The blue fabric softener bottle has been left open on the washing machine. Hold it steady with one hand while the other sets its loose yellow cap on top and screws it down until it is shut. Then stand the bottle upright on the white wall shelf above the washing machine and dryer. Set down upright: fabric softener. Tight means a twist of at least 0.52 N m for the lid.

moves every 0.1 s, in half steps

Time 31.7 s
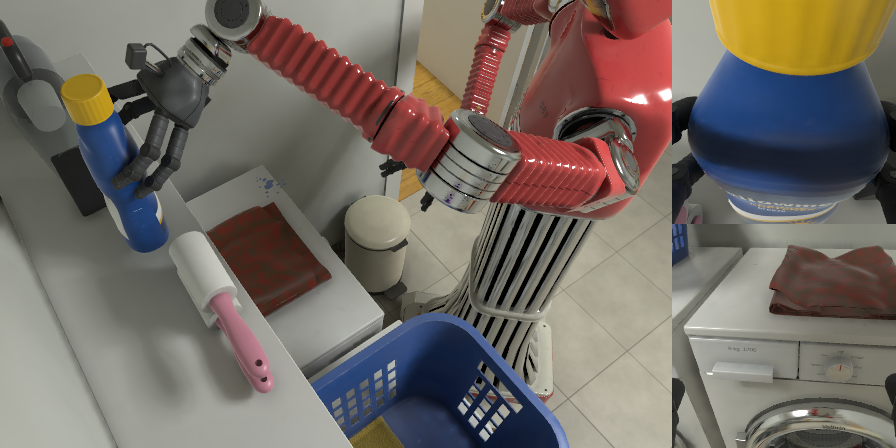C554 R539801496426523436434499575126t518426647i518574647m482574647r482426647e607739596 L424643379430551450442500582096t519558647i518446647m482446648r482560649e536637373

L487514489i502545494m502545493r502457498
L497520495i502545493m502546493r502457498
L504524499i502545493m502545493r502457498
L506520502i502545494m502546493r502457498
L506512502i502545494m502546493r502457498e502500492
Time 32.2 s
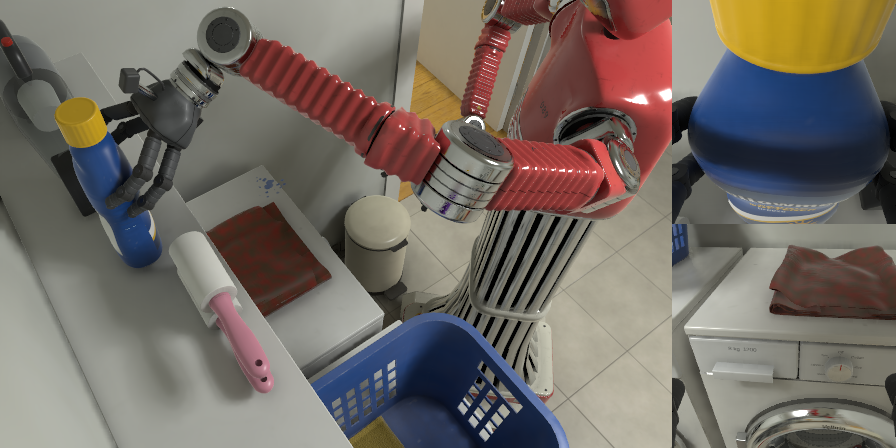C554 R539801496426523436434499575126t518426647i518574647m482574647r482426647e607739596 L422650377429550450443500582096t519558647i518446648m482446648r482560649e535640371

L506502502i502545493m502546493r502457498e503496497
Li502545493m502546493r502457498
Li502545494m502545493r502458498
Li502545494m502545493r502458498
Li502545493m502545493r502458498
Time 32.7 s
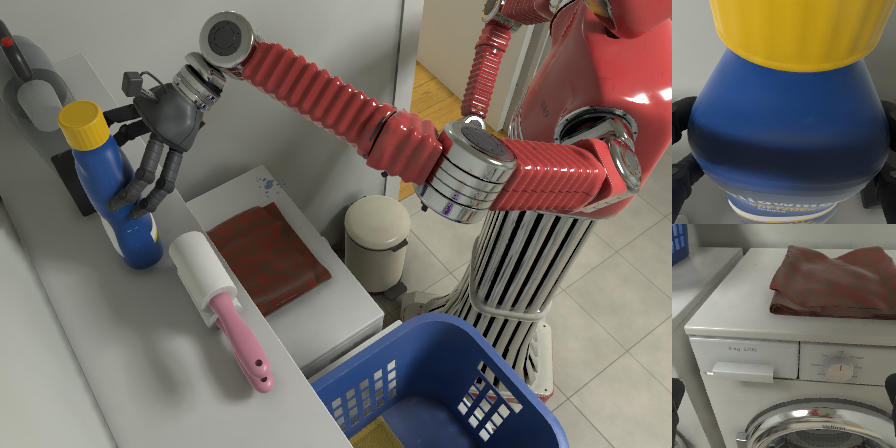C554 R539801496426523436434499575126t518426647i518574647m482574647r482426647e607739596 L422650377429550450443500582096t519558647i518446648m482446647r482559649e535639371

L503502503i502545493m502546493r502458498
Li502545493m502546493r502458498
L502502501i502545494m502546493r502458498
Li502545494m502545493r502458498
Li502545493m502545493r502458498
